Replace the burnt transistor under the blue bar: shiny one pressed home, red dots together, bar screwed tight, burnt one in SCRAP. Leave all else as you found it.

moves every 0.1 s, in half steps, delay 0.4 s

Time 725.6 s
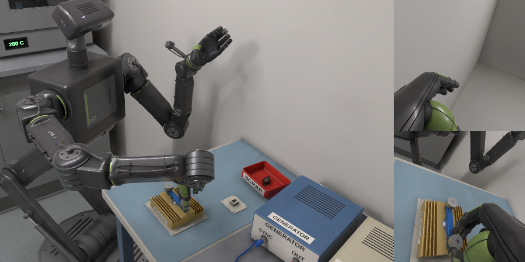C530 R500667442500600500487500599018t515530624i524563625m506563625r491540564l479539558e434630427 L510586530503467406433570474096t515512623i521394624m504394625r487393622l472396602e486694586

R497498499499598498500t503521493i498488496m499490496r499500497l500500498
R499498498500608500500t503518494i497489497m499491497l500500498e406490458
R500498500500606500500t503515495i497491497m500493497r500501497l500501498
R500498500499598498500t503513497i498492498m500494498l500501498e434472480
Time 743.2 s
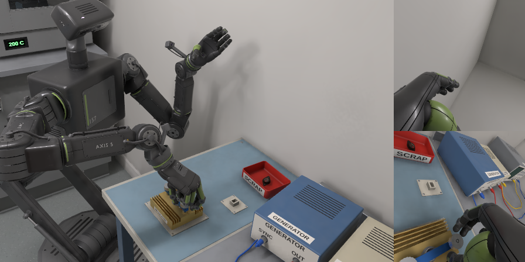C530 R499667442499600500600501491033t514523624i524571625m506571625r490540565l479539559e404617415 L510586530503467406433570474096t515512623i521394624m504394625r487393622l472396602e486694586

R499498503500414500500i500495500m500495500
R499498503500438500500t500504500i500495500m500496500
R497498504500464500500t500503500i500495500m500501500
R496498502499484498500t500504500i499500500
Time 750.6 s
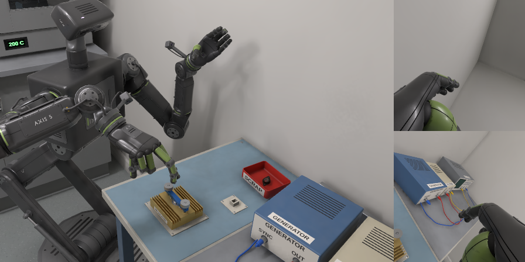C530 R480633426526595482587469461096t516488623i524606624m506606625r490540566l479539560e379617413 L510586530503467406433570474096t515512623i521394624m504394625r487393622l472396602e486694586

hold
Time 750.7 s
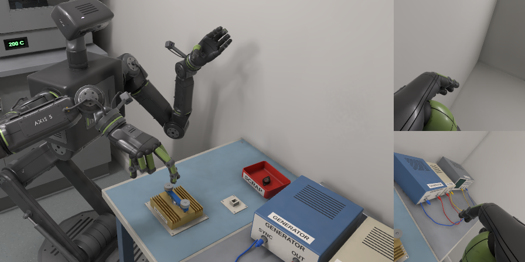C530 R480633426526595482587469461096t516488623i524606624m506606625r490540566l479539560e379617413 L510586530503467406433570474096t515512623i521394624m504394625r487393622l472396602e486694586

hold
hold
hold
hold
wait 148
done
